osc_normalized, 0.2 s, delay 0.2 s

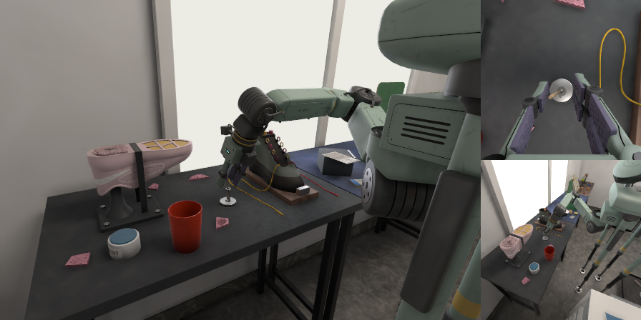R 605 152 77, 43 6 -90, 14 -99 0, 36. Base. Camera 15 479 383, 80 -50 -34, -52 -85 3

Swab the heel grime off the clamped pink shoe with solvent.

[0.000, 0.002, 0.004, 0.000, 0.000, 0.000, 1.00, 0.000, 0.000, 0.000]
